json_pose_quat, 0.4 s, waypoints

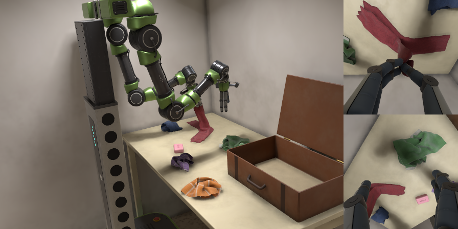R 551 -132 242, 7 0 -100, -67 -74 -5, 126, tips 0 -75 146, 12 74 147, -12 74 147. L 527 150 184, 27 -10 -96, 19 98 -4, 0, tips 0 8 146, 12 -4 147, -12 -4 147. Base. Camera -457 -1692 815, 38 87 -31, 90 -42 -9
{"right": {"position": [0.551, -0.132, 0.242], "rotation": [0.014, -0.931, 0.362, -0.031], "gripper": 0.126, "thumb": [0.000, -0.075, 0.146], "index": [0.012, 0.074, 0.147], "middle": [-0.012, 0.074, 0.147]}, "left": {"position": [0.527, 0.150, 0.184], "rotation": [0.139, 0.094, 0.985, -0.035], "gripper": 0.000, "thumb": [0.000, 0.008, 0.146], "index": [0.012, -0.004, 0.147], "middle": [-0.012, -0.004, 0.147]}, "base": [0.000, 0.000, 0.000]}

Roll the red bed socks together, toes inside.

{"right": {"thumb": [0.000, -0.075, 0.145], "index": [0.012, 0.073, 0.147]}, "left": {"position": [0.542, 0.174, 0.158], "rotation": [0.114, 0.075, 0.990, -0.031], "thumb": [0.000, -0.009, 0.137], "index": [0.012, 0.010, 0.140], "middle": [-0.012, 0.009, 0.141]}}
